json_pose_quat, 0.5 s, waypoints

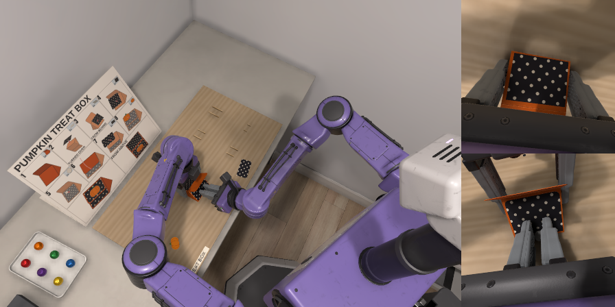R 486 69 37, 75 32 -58, 39 -92 0, 14. L 541 95 31, -16 -7 -98, 39 -92 0, 79. Base. Camera 171 313 1074, 32 -34 -88, -61 -79 8
{"right": {"position": [0.486, 0.069, 0.037], "rotation": [0.092, -0.873, -0.176, -0.446], "gripper": 0.014}, "left": {"position": [0.541, 0.095, 0.031], "rotation": [0.018, 0.976, 0.201, -0.085], "gripper": 0.079}, "base": [0.000, 0.000, 0.000]}

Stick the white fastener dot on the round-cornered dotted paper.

{"right": {"position": [0.484, 0.069, 0.065], "rotation": [0.080, -0.894, -0.181, -0.402], "gripper": 0.012}, "left": {"position": [0.538, 0.093, 0.039], "rotation": [0.025, 0.970, 0.200, -0.133], "gripper": 0.070}, "base": [0.000, 0.000, 0.001]}
